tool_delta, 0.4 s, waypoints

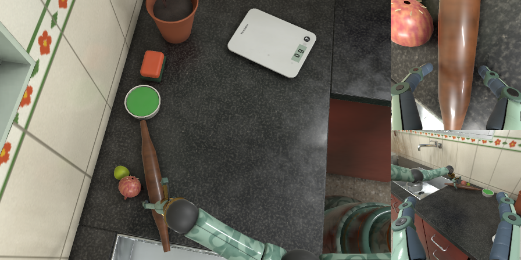R 448 553 354, -91 7 -41, -42 -17 89, 83, tips 0 -50 96, 0 49 97. L -122 857 139, -41 85 32, 91 36 21, 49, tips 0 30 97, 0 -30 97. Camera 1733, -3 93 35, 100 4 0

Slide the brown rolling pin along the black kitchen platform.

R500500500500500500500 L500500503500500500502t500500500i500503500
